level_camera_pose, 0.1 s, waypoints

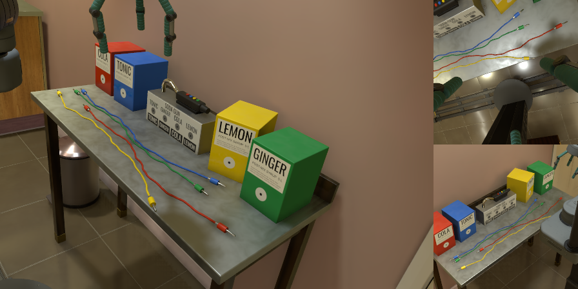R -136 190 741, 6 97 25, 91 5 -41, 128. Camera 605, 7 47 88, 99 -15 0
R466548435506597525591505459128

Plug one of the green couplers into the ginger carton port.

R469550439
